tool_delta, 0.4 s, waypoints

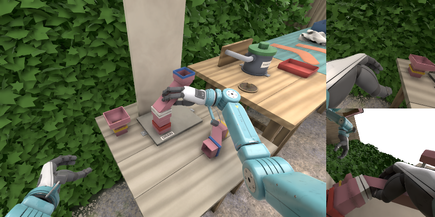R 18 361 479, -85 44 30, -52 -80 -31, 26, tips 15 25 124, 22 65 125, 4 66 125. L -261 454 265, 38 64 67, 87 1 -50, 57, tips 15 -11 125, 21 -83 126, 4 -83 126. Base. Head -20 40. Camera 524, 0 64 77, 100 0 0

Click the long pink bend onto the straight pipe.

R501498487500500500507t499496499i500506500m499505500 L499500500t500501500i500500500 B500500500 E499500
